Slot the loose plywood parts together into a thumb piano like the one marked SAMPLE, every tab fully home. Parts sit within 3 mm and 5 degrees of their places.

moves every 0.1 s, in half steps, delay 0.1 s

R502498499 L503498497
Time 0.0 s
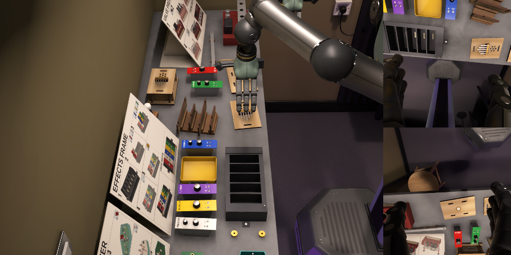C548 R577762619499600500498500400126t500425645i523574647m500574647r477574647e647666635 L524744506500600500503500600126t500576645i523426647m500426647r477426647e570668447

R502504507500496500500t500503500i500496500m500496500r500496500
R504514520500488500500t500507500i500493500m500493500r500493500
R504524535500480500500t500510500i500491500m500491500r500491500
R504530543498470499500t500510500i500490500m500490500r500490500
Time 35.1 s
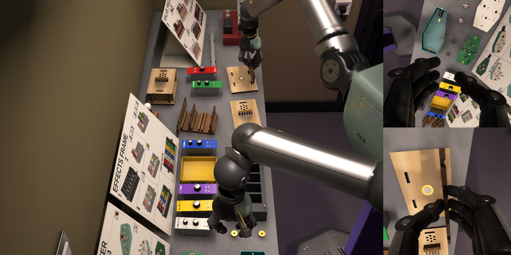C548 R539804611508600501599492510000t500489644i523507646m500507646r477506646e572679565 L506744383500600500403500475022t500521645i523481647m500481647r477481647e576662354

hold
R502502501
R502514499501500498500
R501526498501498496500
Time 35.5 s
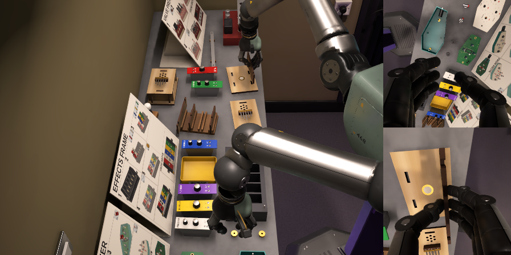C548 R539804611508600501599492510000t500489644i523507646m500507646r477506646e572679565 L506744383500600500403500475022t500521645i523481647m500481647r477481647e576662354

R501526498
R502518499
R502512499502500501500
R502510499
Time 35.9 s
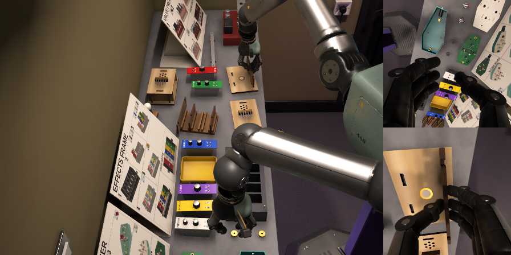C548 R539810611509600501599490511000t500489644i523507646m500507646r477506646e570684566 L506744383500600500403500475022t500521645i523481647m500481647r477481647e576662354

R504512499
R504512499
R502508499
hold
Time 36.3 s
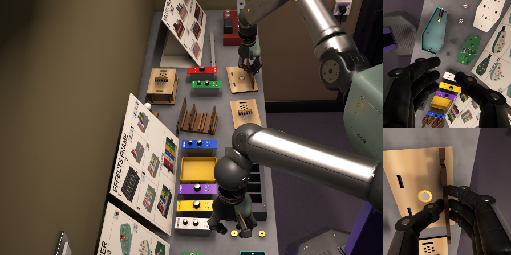C548 R539812611509600502599490511000t500489644i523507646m500507646r477506646e569685566 L506744383500600500403500475022t500521645i523481647m500481647r477481647e576662354

hold
hold
R502502499t500515493i500491496m500492497r500490496
R502500499t500499500i500499500m500499500r500499500
Ri500501500m500501500r500501500
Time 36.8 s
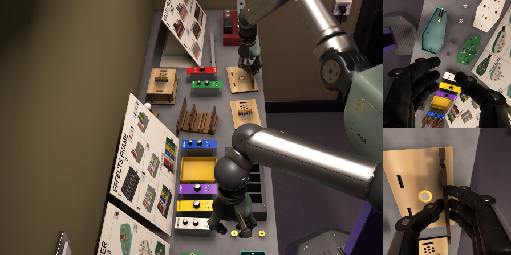C548 R539812611509600502599491511001t500488644i523507647m500507646r477507647e569685566 L506744383500600500403500475022t500521645i523481647m500481647r477481647e576662354

R502500499
Rt500500499i500501500m500501500r500501500
hold
R502496499t500496500i500505500m500505500r500505500
R502492499t500492500i500509499m500509499r500511499
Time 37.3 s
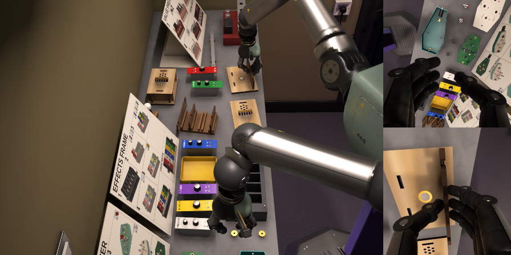C548 R539813611509600502599490511005t500487644i523509647m500509646r477508647e569685566 L506744383500600500403500475022t500521645i523481647m500481647r477481647e576662354

R501478498t500492501i500508500m500508500r500509500
R497460495t500496500i500505500r500505500
R481438480500504500500t500500501
R459426463500508500500e506464487
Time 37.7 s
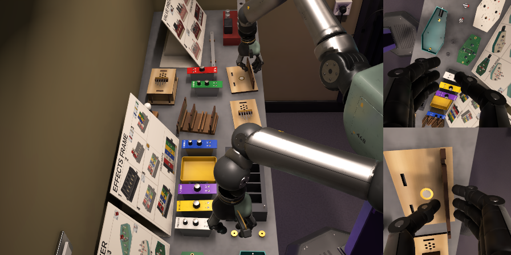C548 R538807610509600502599490510020t500480644i523517646m500517646r477517647e571680565 L506744383500600500403500475022t500521645i523481647m500481647r477481647e576662354

R441438447500510500500
R427460437498510499500
R420480433499510498500 L502500501
R415490429500510500500
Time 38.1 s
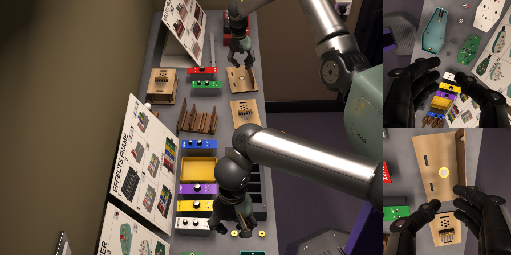C548 R526796600509600501599491504019t500481645i523518646m500517646r477517647e570676563 L506744383500600500403500475022t500521645i523481647m500481647r477481647e576662354

R418496430500510500500
R417498428500510500500
R417500428500510500500
R417498428500510500500
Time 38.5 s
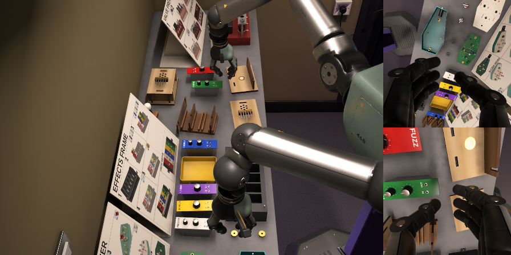C548 R508795585510599501599490497019t500481645i523518646m500517646r477517647e561680562 L506744383500600500403500475022t500521645i523481647m500481647r477481647e576662354

R431498438500508500500e454556495
R439498446500506500500e457552491
R445498453499506502500e455540485
R451498454499506502500e451520475
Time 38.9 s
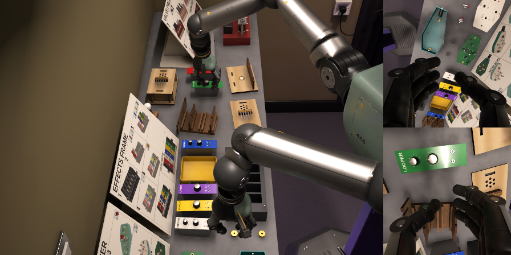C548 R491795571511599500599489490019t500481645i523518646m500517646r477517647e551691560 L506744383500600500403500475022t500521645i523481647m500481647r477481647e576662354

R451496454499506502500e445494461
R451496454499506502500e440474449
R441498445499508502500e431476436
R429498435500508500500e425488424
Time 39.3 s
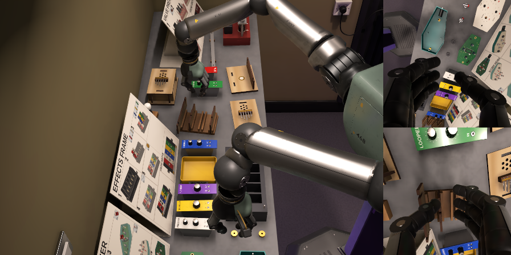C548 R479795561511599499598489485019t500481645i523518646m500517646r477517647e537689549 L506744383500600500403500475022t500521645i523481647m500481647r477481647e576662354

R436502441500506500500e436504433
R451506454e453510448
R474504474
R493498489498500501500
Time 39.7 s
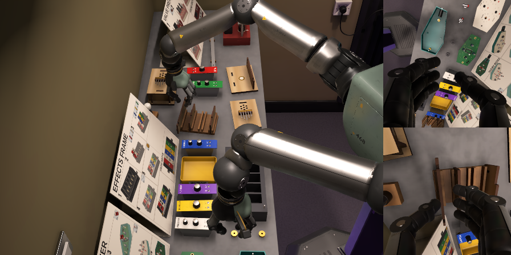C548 R466796550511599499598489481019t500481645i523518646m500517646r477517647e527689539 L506744383500600500403500475022t500521645i523481647m500481647r477481647e576662354

R502496499
hold
hold
hold
